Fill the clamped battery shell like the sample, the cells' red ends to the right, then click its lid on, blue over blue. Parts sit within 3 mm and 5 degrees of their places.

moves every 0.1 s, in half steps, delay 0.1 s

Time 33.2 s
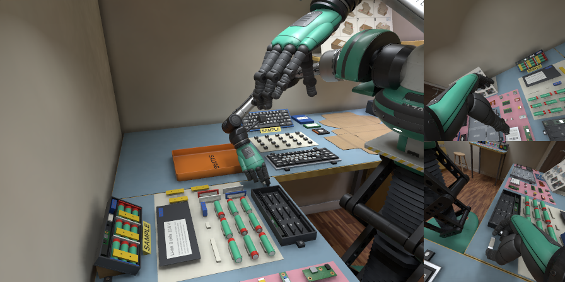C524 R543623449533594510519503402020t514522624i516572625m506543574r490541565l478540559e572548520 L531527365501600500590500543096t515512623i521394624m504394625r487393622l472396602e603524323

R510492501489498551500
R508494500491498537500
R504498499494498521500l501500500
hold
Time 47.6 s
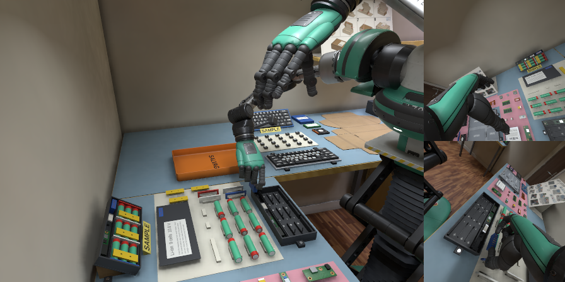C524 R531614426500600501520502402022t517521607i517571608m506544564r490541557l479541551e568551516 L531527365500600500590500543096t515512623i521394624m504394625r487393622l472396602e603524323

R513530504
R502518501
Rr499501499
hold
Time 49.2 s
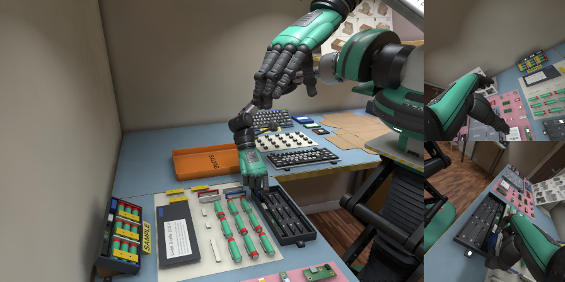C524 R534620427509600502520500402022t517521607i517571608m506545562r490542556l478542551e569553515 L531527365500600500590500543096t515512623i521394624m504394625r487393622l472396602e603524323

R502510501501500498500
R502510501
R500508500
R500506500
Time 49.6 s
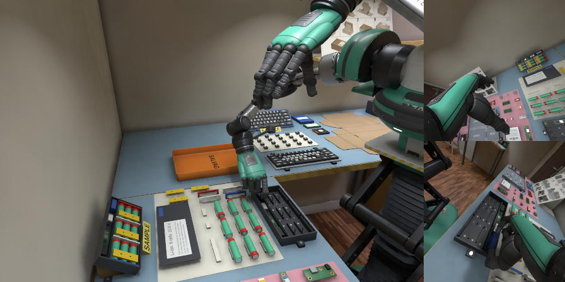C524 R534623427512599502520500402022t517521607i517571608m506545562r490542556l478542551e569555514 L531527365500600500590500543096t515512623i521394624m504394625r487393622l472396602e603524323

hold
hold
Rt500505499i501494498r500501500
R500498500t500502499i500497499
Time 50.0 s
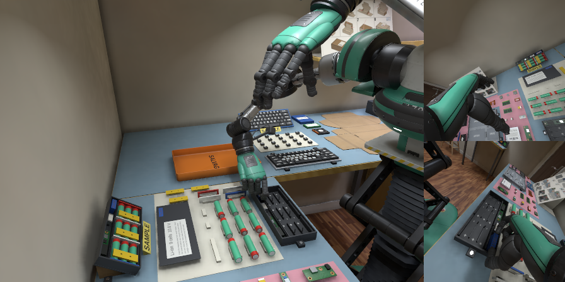C524 R534624427512599502520500402022t517521607i517571608m506545562r490542556l478542551e569555514 L531527365500600500590500543096t515512623i521394624m504394625r487393622l472396602e603524323

Rt500499500i500501500r500499500
R500496500r500499500
R500494500t500497500i500502500
R499494502499500502500t500497500i500503500
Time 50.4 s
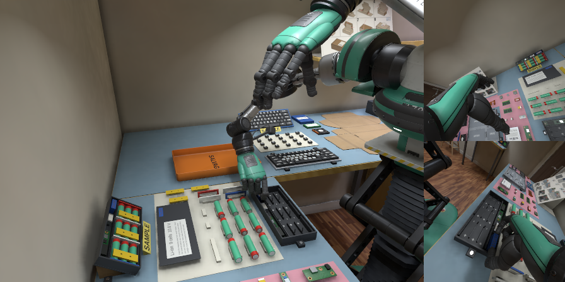C524 R534623427512599502520500402023t517520607i517571608m506545562r490542556l478542551e569555514 L531527365500600500590500543096t515512623i521394624m504394625r487393622l472396602e603524323

R497496512498500506500t499497500i499505500m500499503r500499502l500499501
R491498522498500512500m500499506r500498503l501497503
R489498530497500516500r500499506l500499504
R488500532497500516500i500500499m500500506r500500504l500499503
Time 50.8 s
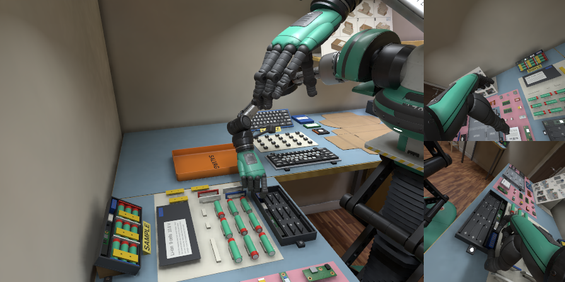C524 R532622430506600501520500402028t516517607i516577608m506544566r490540559l478540553e571552517 L531527365500600500590500543096t515512623i521394624m504394625r487393622l472396602e603524323

R493506523m500500506r500500503l500501504
R498512508m500500505r500500502l501499504
R500518500m500500503r500500502l501499504
R501518498r500500502
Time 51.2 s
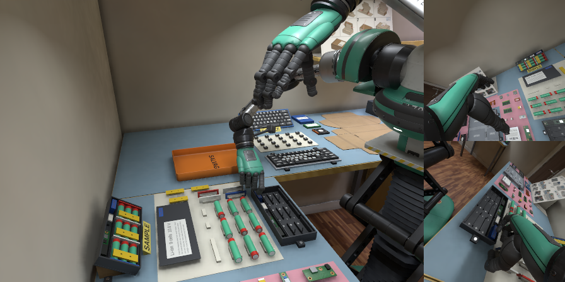C524 R531624434500600500520500402028t516517607i516576607m506544573r490540563l478540557e572550519 L531527365500600500590500543096t515512623i521394624m504394625r487393622l472396602e603524323

R500516500r500500502
R501516502502500501500i499502502r500500502
R501516504i499503504
hold
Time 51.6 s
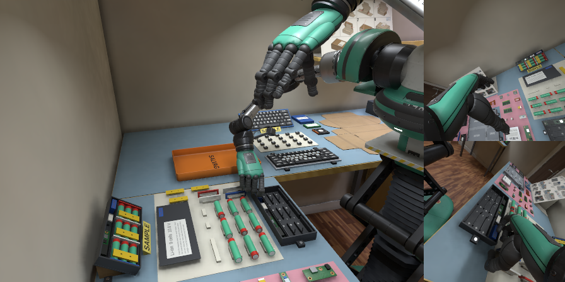C524 R531625433500600499520499402027t516517607i517574604m506544574r490540565l479539560e572551518 L531527365500600500590500543096t515512623i521394624m504394625r487393622l472396602e603524323

Ri499504505
hold
Ri498505506
Ri498506506
Ri498506507
Ri498507507
hold
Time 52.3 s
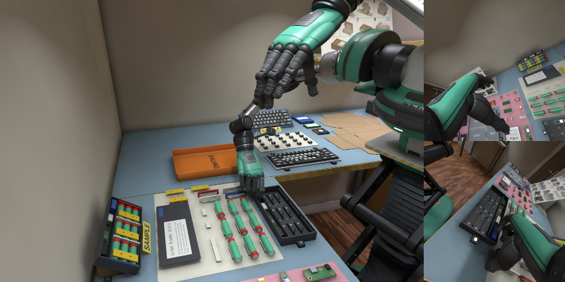C524 R531625433500600499520499402027t516517607i517574606m506544574r490540566l479539560e572551518 L531527365500600500590500543096t515512623i521394624m504394625r487393622l472396602e603524323

R501510504t501507500i500497503
R499498504t502512500i501491502
R499480502502500501500t501512500i501488501
R498456499t501508499i501490500
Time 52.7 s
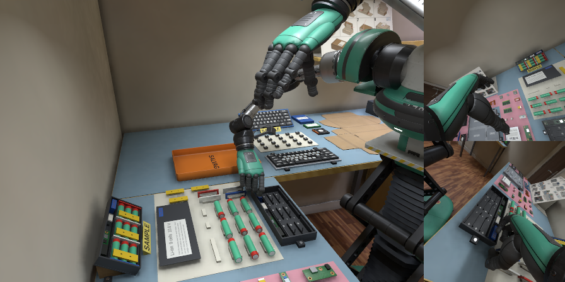C524 R531624433500600499520499402020t517523607i517571608m506544574r490540566l479539560e572551519 L531527365500600500590500543096t515512623i521394624m504394625r487393622l472396602e603524323

R490450497
R478472496504504501500t500504499
R461498492510508501500t500495500i501497499e480512477
R442512491514510502500t500497500i500499500
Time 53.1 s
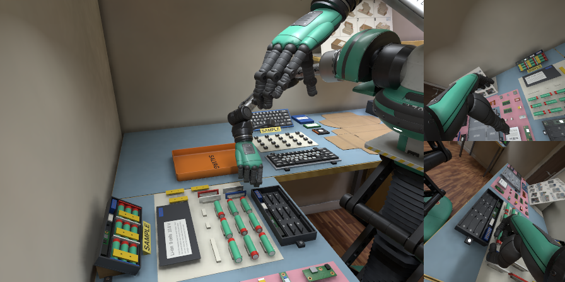C524 R529617433500600500519500402006t517531606i518562608m506544574r490540566l479539560e571549519 L531527365500600500590500543096t515512623i521394624m504394625r487393622l472396602e603524323

R440518491514510502500t500502500
R454524493512508502500t500502499i500499499
R472520496508504502500t500501500i500501500
R488512498t500499500i500499500
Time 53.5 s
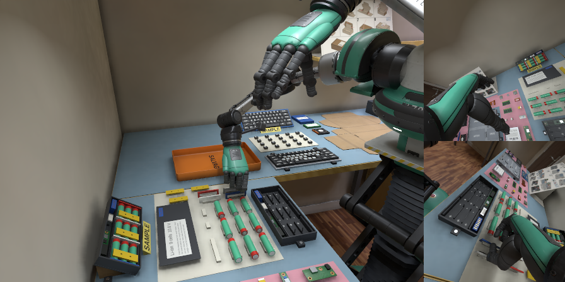C524 R518620432500600509512509401006t517531606i518560608m506544574r490540566l479539560e566554512 L531527365500600500590500543096t515512623i521394624m504394625r487393622l472396602e603524323

R498508501t500503499i500497499m500500499r500500499l500500499
Rt500502500i499500500m500500501r500500501l501500500
Ri500499500m500500501r500501500l501500500
Rt500501501i500502501r500500501
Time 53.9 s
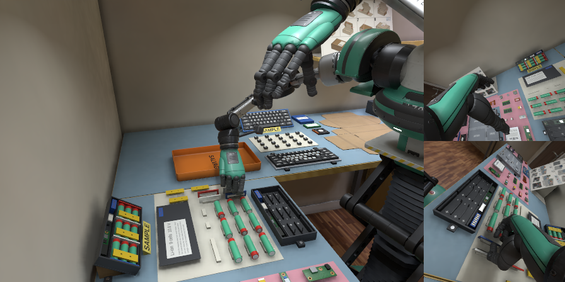C524 R516622432499599511512511401004t517532606i518559607m506544573r490540565l479539559e565555510 L531527365500600500590500543096t515512623i521394624m504394625r487393622l472396602e603524323

hold
Ri500501500
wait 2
R500502500
R500506500
R500512500501500498500
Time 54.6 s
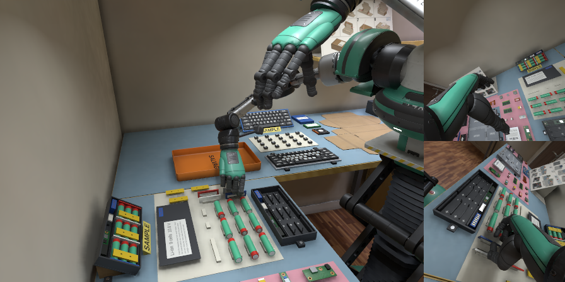C524 R516623432499599511512511401004t517533607i518561608m506544574r490540566l479539559e565555510 L531527365500600500590500543096t515512623i521394624m504394625r487393622l472396602e603524323

R500516500
R500514500
R500510500
hold
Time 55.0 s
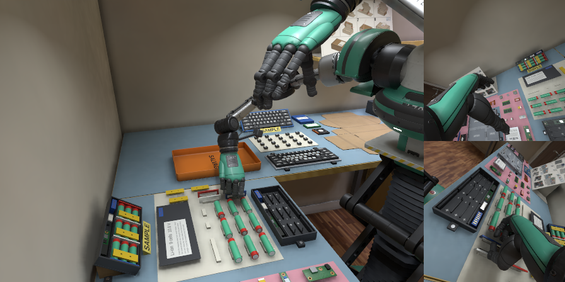C524 R516625432500599511512511401004t517533607i518561608m506544574r490540566l479539559e565556510 L531527365500600500590500543096t515512623i521394624m504394625r487393622l472396602e603524323

hold
hold
Rt500505500i500495500
hold
Ri500495500
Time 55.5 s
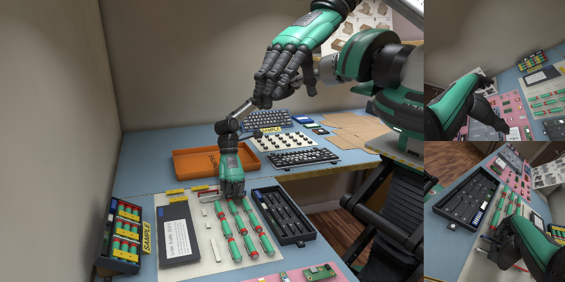C524 R516626431499599511512511401002t517534607i518560608m506544574r490540566l479539559e565556509 L531527365500600500590500543096t515512623i521394624m504394625r487393622l472396602e603524323

Ri501495500
Ri501495500
Rt500501500
Rt500499499i500499499r500500499
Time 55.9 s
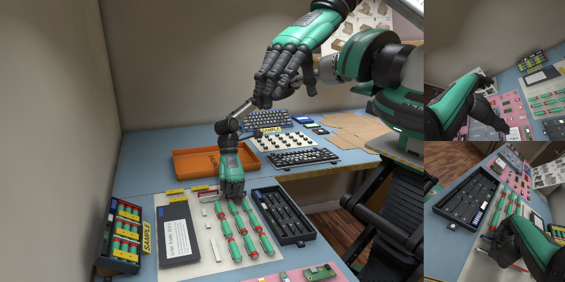C524 R516626431499599511512511401000t517538607i519554608m506544574r490540566l479539559e565556509 L531527365500600500590500543096t515512623i521394624m504394625r487393622l472396602e603524323

Rt500502497i500497497m500500498r500500498l500500498
Rt501503497m500500497r500500497l500500497
Rt501505498i501496498m500500497r500500497
R502494501t501504499m500500497r500500497l501500497
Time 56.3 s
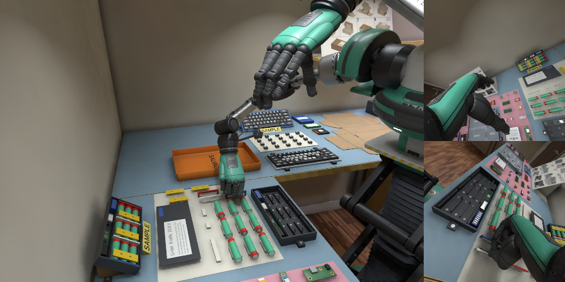C524 R516626431499599511512511401000t517538605i519553607m506544572r490540564l479539557e565556509 L531527365500600500590500543096t515512623i521394624m504394625r487393622l472396602e603524323

R502482501m500500497r500500497
R500462500i501495498m500500497r500500497l501501498
R501442498t500504498m500500497r500500497l500500498
R510434486
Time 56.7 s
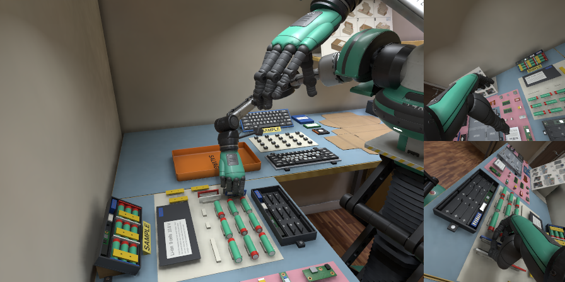C524 R516622432499599511512511401000t518538606i520552608m506544569r490540561l480539555e565555510 L531527365500600500590500543096t515512623i521394624m504394625r487393622l472396602e603524323

R524442468501502498500t500505497m500500497r500501497l500500498
R544460444499502496500
R563482421497500495500m500500497l500501499
R578498406497500495500
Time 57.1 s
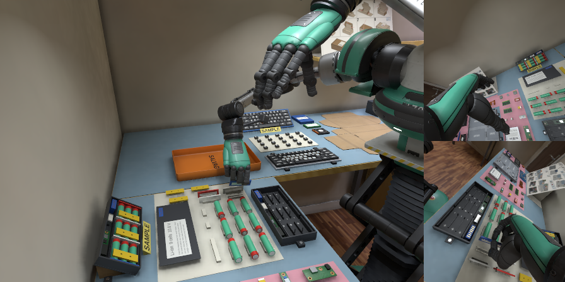C524 R521611425501599511511510401000t518538606i520552608m506544565r491540558l479539552e564553510 L531527365500600500590500543096t515512623i521394624m504394625r487393622l472396602e603524323

R582504399495500494500t501505498i500495497m500501498r499501499l500501499
R583502397495500494500e479530450
R583504397495500494500
R580506401r500502499l500501499
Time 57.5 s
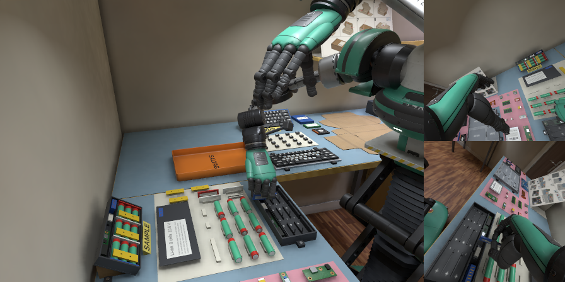C524 R539611403505600508512508401000t517538606i519552608m506545563r490541557l478541551e560561499 L531527365500600500590500543096t515512623i521394624m504394625r487393622l472396602e603524323

R578510406495500496500
R565516423495500496500
R543530448
R523534473
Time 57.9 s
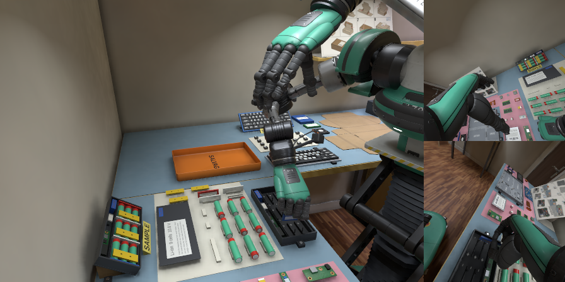C524 R552613386507600506512505401000t518538607i519552608m506545563r490543556l478542551e558566490 L531527365500600500590500543096t515512623i521394624m504394625r487393622l472396602e603524323

R509526490
R501514498
hold
hold
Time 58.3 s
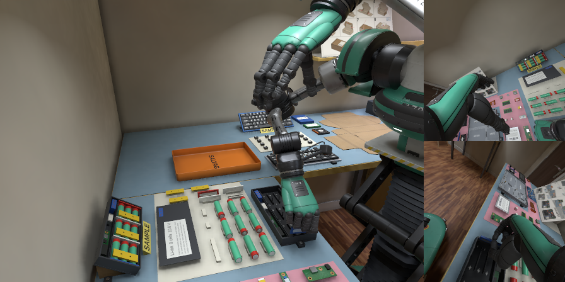C524 R555619383507600505512505401000t518538607i519552608m506545563r490543556l478542551e559570486 L531527365500600500590500543096t515512623i521394624m504394625r487393622l472396602e603524323

hold
hold
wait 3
R500500500501500498500
R499500502502500494500
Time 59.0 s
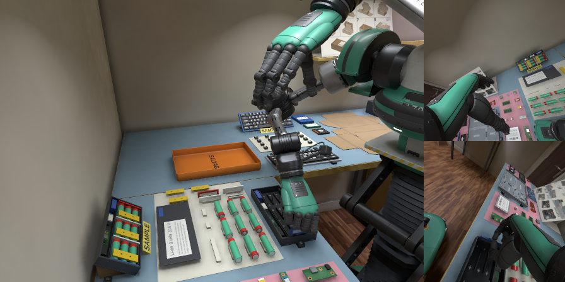C524 R555619383507600505512504401000t518538607i519552608m506545563r490543556l478542551e559570487 L531527365500600500590500543096t515512623i521394624m504394625r487393622l472396602e603524323

R499502502500500492500
R499504502500498492500
R501506502502498494500
R502506501
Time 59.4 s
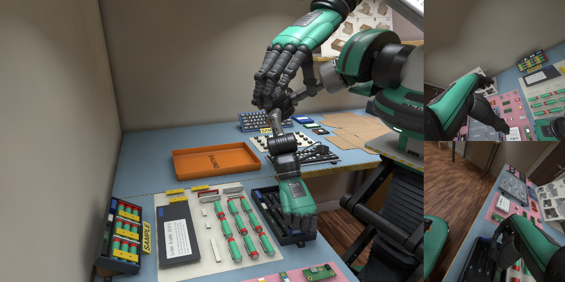C524 R555620383512599506512504401000t518538607i519552608m506545563r490543556l478542551e559570486 L531527365500600500590500543096t515512623i521394624m504394625r487393622l472396602e603524323

R502508501501500498500
R502510501
R502510501
R502510501
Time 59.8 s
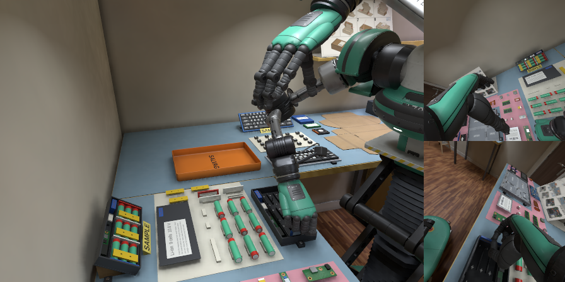C524 R555621383514599506513505401000t518538607i519552608m506545563r490543556l478542551e559570486 L531527365500600500590500543096t515512623i521394624m504394625r487393622l472396602e603524323

R502510501
R502508501
R502504499
R502502499
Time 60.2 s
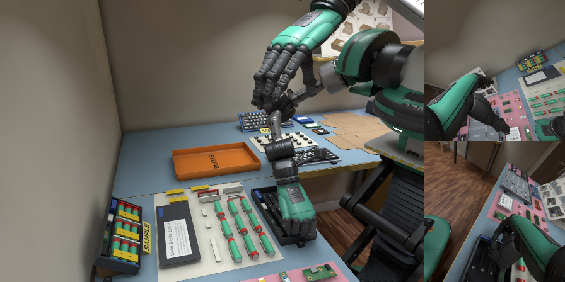C524 R555623383514599507513505401000t517538607i519552608m506545563r490543556l478542551e560571486 L531527365500600500590500543096t515512623i521394624m504394625r487393622l472396602e603524323

hold
hold
hold
R502498501t501503499i501498499
R502496501t501500500i500499500
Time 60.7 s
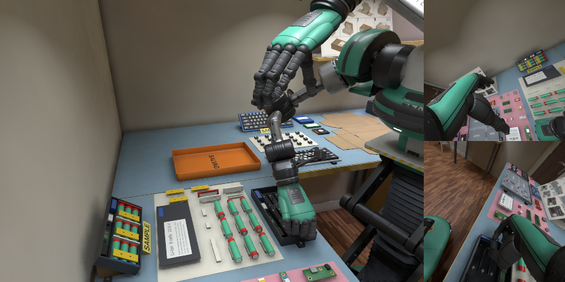C524 R555624383514599507513505401000t517538607i519552608m506545563r490543556l478542551e560571486 L531527365500600500590500543096t515512623i521394624m504394625r487393622l472396602e603524323

Rt500499500i500501500
R500496500t500498500i500502500
R498492499t500497500i500503500
R498488499t500494501i499508500m500499505r500498504l500499503
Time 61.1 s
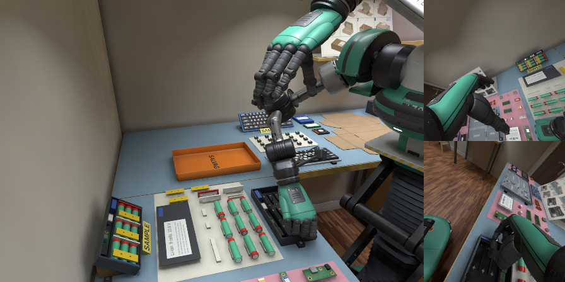C524 R555623383514599507513505401000t518537607i519553608m506545563r490543556l478542551e560571486 L531527365500600500590500543096t515512623i521394624m504394625r487393622l472396602e603524323

R500486500t500497500m500498507r500499504
R497486503m500498508r500498507l501498506
R486488511t500501499m500500506l501499503
R471494521m500501504r500500503
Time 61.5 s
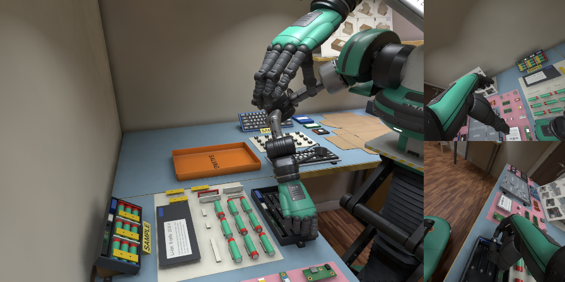C524 R555621383514599506513505401004t518533607i518560608m506543570r490541560l478540554e559570486 L531527365500600500590500543096t515512623i521394624m504394625r487393622l472396602e603524323

R446498540501502502500r500500502l500500502
R420500558502502507500i500500499r500500502
R404500571502500507500m500500501
R398498576502500507500r500500502l500500502
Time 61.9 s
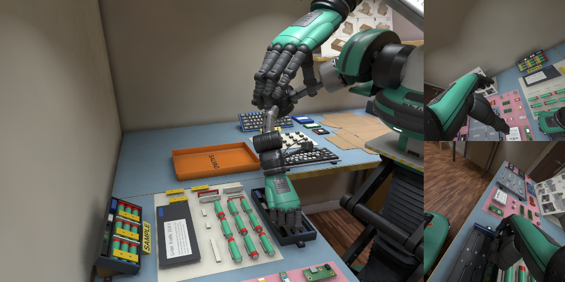C524 R542620393511599507512506401004t518533606i518561608m506544573r490541565l478539558e559566492 L531527365500600500590500543096t515512623i521394624m504394625r487393622l472396602e603524323

R396498576504500507500e496470528
R396498576503500509500
R396498576503500509500
R398500576502500507500
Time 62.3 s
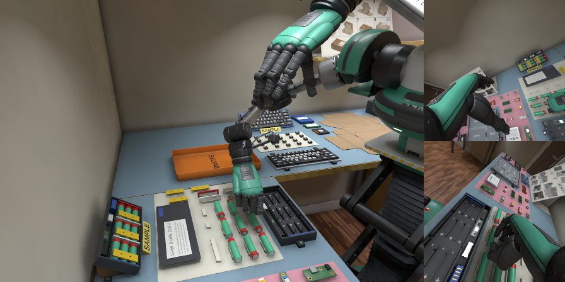C524 R521620409506599509512508401004t518533606i518561608m506543574r490541566l478539559e559561497 L531527365500600500590500543096t515512623i521394624m504394625r487393622l472396602e603524323

R399500574502500507500
R404502571502500507500
R425508557502500507500
R447514538503500505500
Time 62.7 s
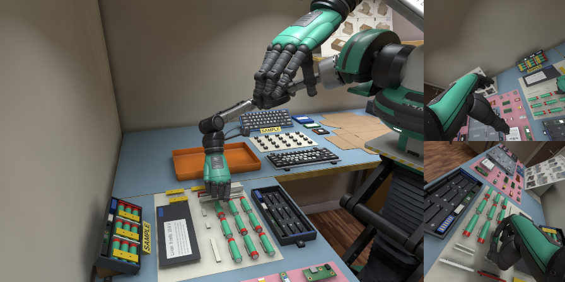C524 R501620424501599510511510401004t518533606i518561608m506543574r490541566l478539559e557560495 L531527365500600500590500543096t515512623i521394624m504394625r487393622l472396602e603524323

R471514521
R489508507
R500504500
hold
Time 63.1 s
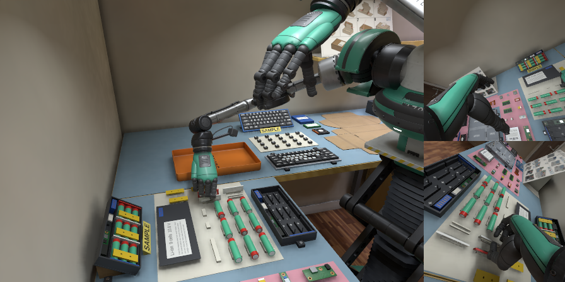C524 R496622428500599511511511401004t518533606i518561608m506543574r490541566l478539559e557560494 L531527365500600500590500543096t515512623i521394624m504394625r487393622l472396602e603524323

hold
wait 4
R500502500
R500504500
R501510498499498502500
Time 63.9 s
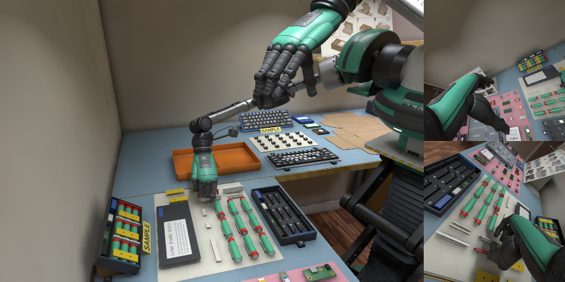C524 R496623428500599511511511401004t518533606i518561608m506543574r490541566l478539559e557560494 L531527365500600500590500543096t515512623i521394624m504394625r487393622l472396602e603524323

R501514498
R501514498
R500508500
hold
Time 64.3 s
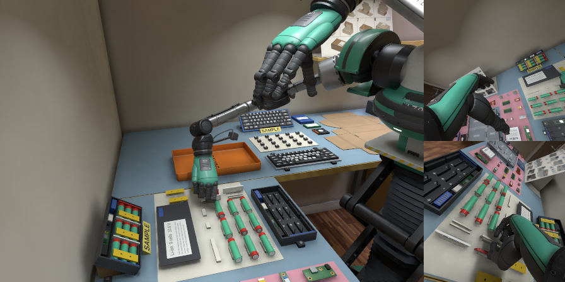C524 R496625427499599511512511401004t518533606i518561608m506543574r490541566l478539559e557561493 L531527365500600500590500543096t515512623i521394624m504394625r487393622l472396602e603524323

R500500500
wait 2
Rt500504500i500495500
hold
Rt500504500
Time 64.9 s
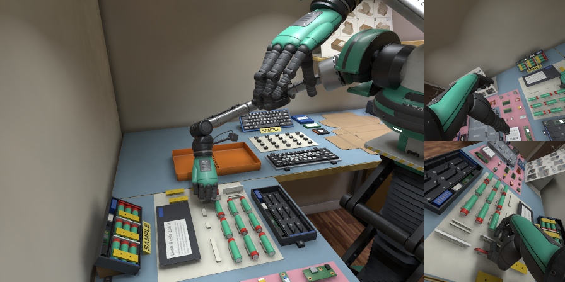C524 R496626427499599511512511401002t518534606i518560608m506543574r490541566l478539559e557561493 L531527365500600500590500543096t515512623i521394624m504394625r487393622l472396602e603524323

Ri501495500
Ri501495500
Rt500501500i501495500
Rt500498500i500500499
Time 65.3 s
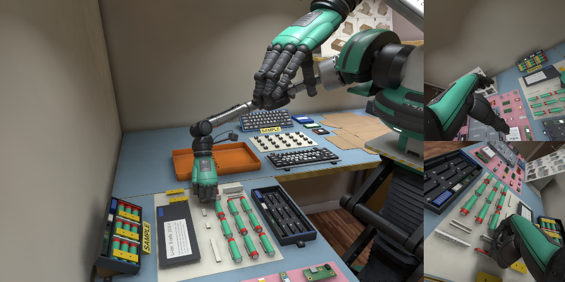C524 R496626427499599511512511401000t518538606i519554608m506543574r490541566l478539559e557561493 L531527365500600500590500543096t515512623i521394624m504394625r487393622l472396602e603524323

Rt500501498i500498498m500500499r500500499l501500499
Rt500503497i500497497m500500497r500500497l501500497
Rt501504498i501495498
R500494500m500500497r500500497
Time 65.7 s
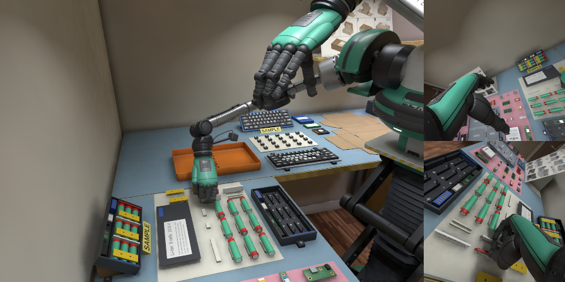C524 R496626427499599511512511401000t518537605i519553607m507543573r490541565l479539558e557561493 L531527365500600500590500543096t515512623i521394624m504394625r487393622l472396602e603524323

R500482500m500500497r500500497l500500498
R504464499t500505498m500500497l501501498
R511444499m500500497r500500497l501501498
R533444495m500500497r500500497l500501498e505474533
